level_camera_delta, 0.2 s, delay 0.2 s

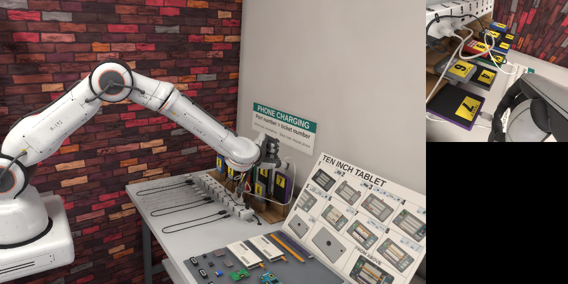R 272 458 1132, 89 34 29, -31 0 95, 0, tips 24 57 155, 26 76 157, 9 64 89, -14 61 79, -31 60 72. Base. Camera 662, 1 32 95, 100 -3 0

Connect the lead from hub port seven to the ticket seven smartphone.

R499505499500500500500t501509495i501493496m500500500r500500500l501499500
